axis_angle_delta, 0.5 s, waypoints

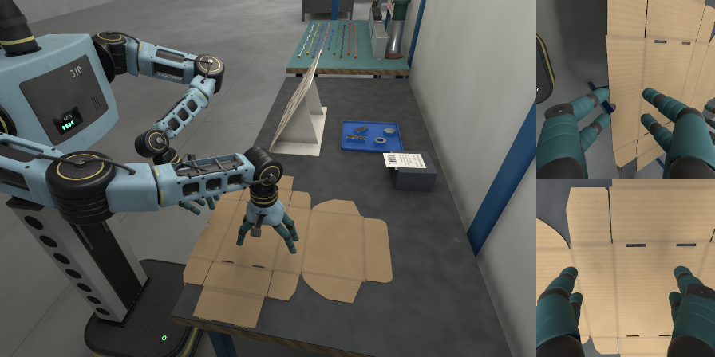R 579 -74 862, -1 1 -100, -100 0 1, 112, tips 19 -66 132, 19 66 131, -19 66 131, -19 -66 131. L 376 28 859, 50 -1 -87, 87 -1 50, 39, tips 19 28 131, 19 -28 131, -19 -28 131, -19 28 131. Base. Camera 719 -545 1435, -20 76 -62, 98 21 -6

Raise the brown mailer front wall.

right position: 0.0 0.0 -5.7; rotation: -0.12 -0.98 0.15 0.2; thumb: 0.0 0.0 0.0; index: 0.0 0.0 0.0; middle: 0.0 0.0 0.0; ring: 0.0 0.0 0.0
left position: 3.0 -0.1 -5.4; rotation: -0.69 -0.64 -0.35 0.1; gripper: 4.0; thumb: 0.0 0.0 0.0; index: 0.0 -0.1 0.0; middle: 0.0 -0.1 0.0; ring: 0.0 0.0 0.0
base: 0.0 0.0 0.0
